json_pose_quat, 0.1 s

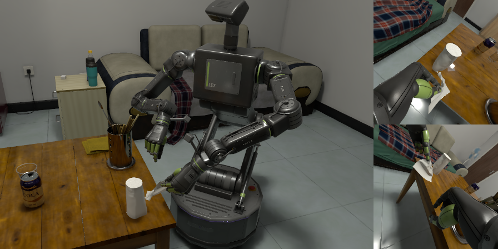R 396 -170 612, 18 1 -98, 98 6 18, 9, tips 15 30 124, 15 64 126, 6 43 74, -10 41 66, -21 39 60. L 589 -41 646, -21 -77 -60, -94 -2 34, 0, tips 14 -40 125, 16 -52 126, 7 -45 64, -11 -42 57, -22 -41 52. Camera 1427 360 1323, -84 -33 -43, -39 92 5
{"right": {"position": [0.396, -0.170, 0.612], "rotation": [0.062, 0.682, 0.725, 0.066], "gripper": 0.009, "thumb": [0.015, 0.030, 0.124], "index": [0.015, 0.064, 0.126], "middle": [0.006, 0.043, 0.074], "ring": [-0.010, 0.041, 0.066], "little": [-0.021, 0.039, 0.060]}, "left": {"position": [0.589, -0.041, 0.646], "rotation": [0.404, 0.689, -0.572, 0.186], "gripper": 0.000, "thumb": [0.014, -0.040, 0.125], "index": [0.016, -0.052, 0.126], "middle": [0.007, -0.045, 0.064], "ring": [-0.011, -0.042, 0.057], "little": [-0.022, -0.041, 0.052]}}

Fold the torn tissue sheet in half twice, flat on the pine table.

{"right": {"position": [0.408, -0.163, 0.626], "rotation": [0.066, 0.676, 0.730, 0.075], "index": [0.015, 0.065, 0.126], "little": [-0.021, 0.039, 0.059]}, "left": {"position": [0.576, -0.032, 0.659], "rotation": [0.364, 0.672, -0.609, 0.212], "gripper": 0.001, "thumb": [0.015, -0.051, 0.122], "index": [0.018, -0.044, 0.123], "middle": [0.007, -0.045, 0.065], "ring": [-0.010, -0.042, 0.057], "little": [-0.021, -0.041, 0.053]}}
